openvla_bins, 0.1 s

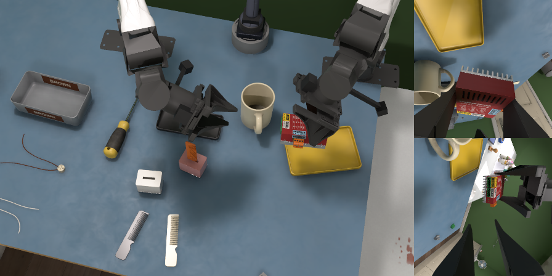R 44 -48 1140, 88 41 22, 47 -74 -48, 35. L 231 -15 1168, -46 61 65, -12 68 -72, 66. Camera 2070, -2 -49 -87

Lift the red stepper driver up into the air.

143 125 130 132 122 118 119 129 120 135 120 137 143 188
